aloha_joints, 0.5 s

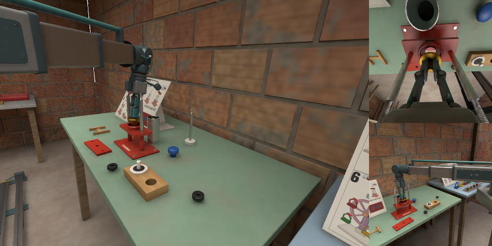R joints 17 91 138 138 5 -98 34, 733 -190 151, -9 11 -99, -78 -63 0, 12. Torso joints 639. Base. Camera 1 -374 353, 95 -3 -30, -2 -100 5
[0.298, 1.581, 0.138, 0.138, 0.083, -1.703, 0.601, 0.12, 0.639, 0.000, 0.000, 0.000]

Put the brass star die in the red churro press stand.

[0.297, 1.534, 0.139, 0.139, 0.083, -1.655, 0.598, 0.00, 0.639, 0.000, 0.000, 0.000]
